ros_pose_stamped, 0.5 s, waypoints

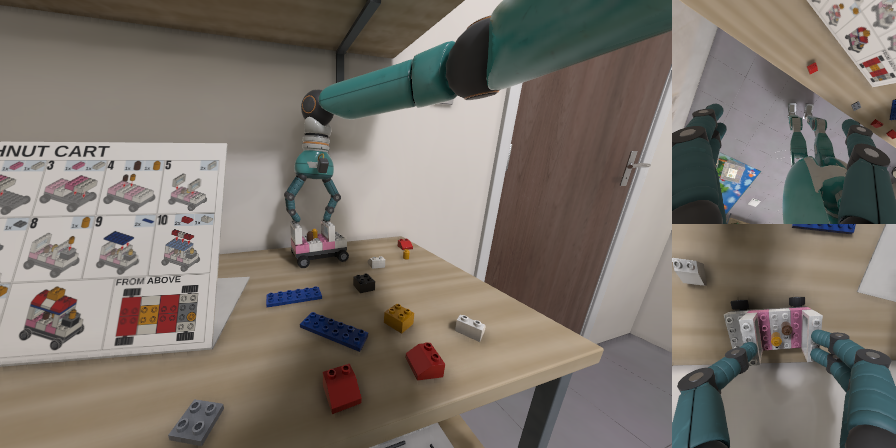R 580 -408 113, 3 8 -100, 42 91 9, 59, tips 0 -38 145, 12 38 146, -12 38 146. L 456 220 342, 0 0 -100, 0 -100 0, 126, tips 0 75 145, 12 -74 147, -12 -74 147. Base. Head -46 15. Camera 170 -67 237, 67 -69 -26, -72 -70 0
right_pose: {position: {x: 0.5804, y: -0.4078, z: 0.1131}, orientation: {x: 0.213, y: 0.976, z: 0.043, w: 0.008}}
right_gripper: {position: 0.0591}
right_thumb: {thumb_x: 0.0000, thumb_y: -0.0385, thumb_z: 0.1450}
right_index: {index_x: 0.0115, index_y: 0.0377, index_z: 0.1462}
right_middle: {middle_x: -0.0115, middle_y: 0.0378, middle_z: 0.1463}
left_pose: {position: {x: 0.4557, y: 0.2205, z: 0.3423}, orientation: {x: 1.000, y: 0.002, z: 0.002, w: 0.001}}
left_gripper: {position: 0.1261}
left_thumb: {thumb_x: 0.0000, thumb_y: 0.0751, thumb_z: 0.1454}
left_index: {index_x: 0.0115, index_y: -0.0740, index_z: 0.1466}
left_middle: {middle_x: -0.0115, middle_y: -0.0741, middle_z: 0.1465}
base: {forward: 0.0000, left: 0.0000, turn_left: 0.000}
head: {pan: -0.801, tilt: 0.268}

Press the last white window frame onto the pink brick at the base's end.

right_pose: {position: {x: 0.5812, y: -0.4072, z: 0.1008}, orientation: {x: 0.215, y: 0.977, z: 0.016, w: 0.002}}
right_gripper: {position: 0.0608}
right_thumb: {thumb_x: 0.0000, thumb_y: -0.0404, thumb_z: 0.1455}
right_index: {index_x: 0.0115, index_y: 0.0380, index_z: 0.1463}
right_middle: {middle_x: -0.0115, middle_y: 0.0382, middle_z: 0.1463}
left_pose: {position: {x: 0.4561, y: 0.2201, z: 0.3419}, orientation: {x: 1.000, y: 0.002, z: 0.001, w: 0.001}}
base: {forward: -0.0001, left: 0.0001, turn_left: 0.000}
head: {pan: -0.799, tilt: 0.269}
